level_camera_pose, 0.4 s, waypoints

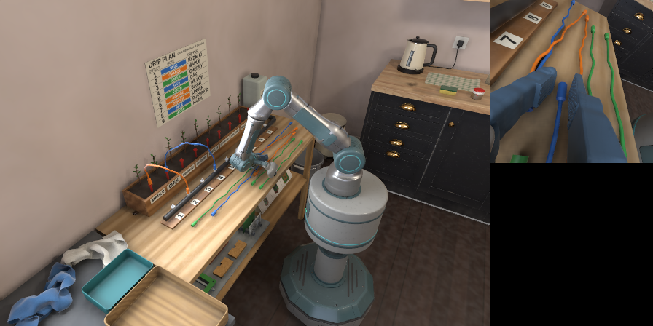R 95 976 1358, 50 44 75, 85 -10 -51, 22. Base. Camera 1001, -1 60 80, 100 1 0
R524744590550544575585490449022 B500500500

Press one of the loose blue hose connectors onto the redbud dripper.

R524741590549545574586488450024
